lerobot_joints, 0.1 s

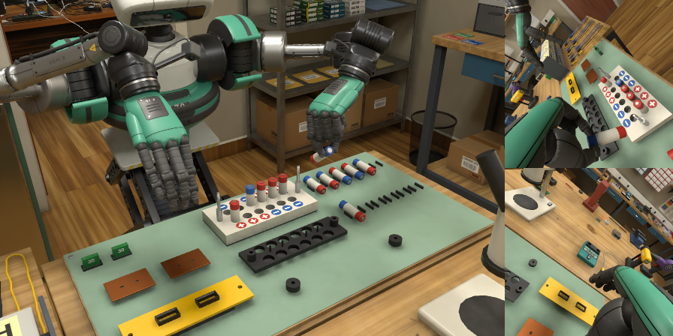R joints 120 50 -85 100 78 -83 49, 573 -177 1091, 0 0 -100, 100 2 0, 96, tips 15 -12 123, 21 106 124, 4 106 125, -13 107 122, -28 104 102. L joints 102 51 -71 91 113 -79 -48, 540 149 1044, 16 1 -99, -4 100 0, 4, tips 15 -34 124, 16 -63 125, 6 -45 63, -10 -43 56, -22 -42 51. Torso joints 195. Base. Camera 1207 -392 1475, -76 43 -49, 50 87 -3
{"right_j1.pos": 119.8, "right_j2.pos": 50.1, "right_j3.pos": -84.5, "right_j4.pos": 100.3, "right_j5.pos": 77.7, "right_j6.pos": -83.4, "right_j7.pos": 49.4, "right_grip.pos": 100, "right_thumb_x.pos": 15.0, "right_thumb_y.pos": -12.1, "right_thumb_z.pos": 123.1, "right_index_x.pos": 21.1, "right_index_y.pos": 105.7, "right_index_z.pos": 124.2, "right_middle_x.pos": 4.0, "right_middle_y.pos": 106.3, "right_middle_z.pos": 125.3, "right_ring_x.pos": -12.5, "right_ring_y.pos": 106.7, "right_ring_z.pos": 121.6, "right_little_x.pos": -28.1, "right_little_y.pos": 104.4, "right_little_z.pos": 102.2, "left_j1.pos": 102.3, "left_j2.pos": 51.0, "left_j3.pos": -70.9, "left_j4.pos": 91.3, "left_j5.pos": 112.7, "left_j6.pos": -78.7, "left_j7.pos": -48.4, "left_grip.pos": 5, "left_thumb_x.pos": 15.3, "left_thumb_y.pos": -34.4, "left_thumb_z.pos": 124.1, "left_index_x.pos": 15.6, "left_index_y.pos": -62.6, "left_index_z.pos": 124.7, "left_middle_x.pos": 6.1, "left_middle_y.pos": -45.0, "left_middle_z.pos": 63.2, "left_ring_x.pos": -9.8, "left_ring_y.pos": -42.8, "left_ring_z.pos": 56.1, "left_little_x.pos": -21.8, "left_little_y.pos": -41.6, "left_little_z.pos": 51.0, "t1.pos": 195.3, "forward.pos": 0.0, "left.pos": 0.0, "turn_left.pos": 0.0}

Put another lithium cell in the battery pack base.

{"right_j1.pos": 119.9, "right_j2.pos": 50.1, "right_j3.pos": -84.5, "right_j4.pos": 100.4, "right_j5.pos": 77.7, "right_j6.pos": -83.4, "right_j7.pos": 49.5, "right_grip.pos": 100, "right_thumb_x.pos": 14.9, "right_thumb_y.pos": -12.0, "right_thumb_z.pos": 123.1, "right_index_x.pos": 21.1, "right_index_y.pos": 105.6, "right_index_z.pos": 124.2, "right_middle_x.pos": 3.9, "right_middle_y.pos": 106.3, "right_middle_z.pos": 125.3, "right_ring_x.pos": -12.6, "right_ring_y.pos": 106.7, "right_ring_z.pos": 121.6, "right_little_x.pos": -28.2, "right_little_y.pos": 104.3, "right_little_z.pos": 102.2, "left_j1.pos": 102.0, "left_j2.pos": 54.5, "left_j3.pos": -70.3, "left_j4.pos": 107.9, "left_j5.pos": 102.2, "left_j6.pos": -67.2, "left_j7.pos": -40.5, "left_grip.pos": 0, "left_thumb_x.pos": 16.3, "left_thumb_y.pos": -45.7, "left_thumb_z.pos": 120.4, "left_index_x.pos": 16.9, "left_index_y.pos": -51.8, "left_index_z.pos": 121.5, "left_middle_x.pos": 6.1, "left_middle_y.pos": -45.0, "left_middle_z.pos": 62.2, "left_ring_x.pos": -10.7, "left_ring_y.pos": -42.4, "left_ring_z.pos": 56.7, "left_little_x.pos": -21.5, "left_little_y.pos": -41.6, "left_little_z.pos": 51.0, "t1.pos": 195.3, "forward.pos": 0.1, "left.pos": -0.2, "turn_left.pos": 0.0}
